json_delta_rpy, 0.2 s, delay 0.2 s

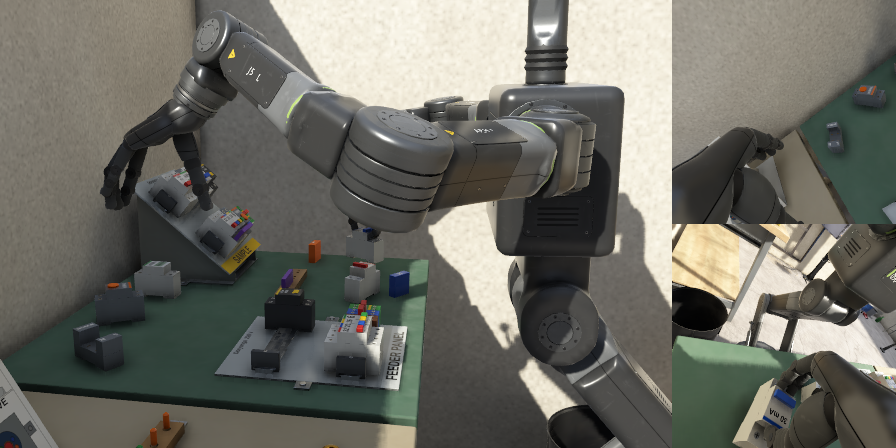R 326 -335 99, 0 0 -100, -84 55 0, 40, tips 15 18 124, 23 73 125, 6 73 125, -10 40 62, -21 40 56. L 524 294 284, 0 0 -100, -100 0 0, 96, tips 15 12 123, 21 -106 124, 4 -106 125, -13 -107 122, -28 -104 102. Base. Camera 159 1099 458, 16 -96 -23, -99 -16 1

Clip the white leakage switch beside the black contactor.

{"right": {"position": {"x": 10.7, "y": 49.4, "z": 21.8}, "rotation": {"roll": -0.5, "pitch": 0.1, "yaw": 4.2}, "grip": 0.26, "ring": {"ring_x": 0.0, "ring_y": 0.5, "ring_z": -1.3}, "little": {"little_x": -0.1, "little_y": 0.1, "little_z": -1.0}}, "left": {"position": {"x": 0.4, "y": 0.5, "z": -0.3}}}
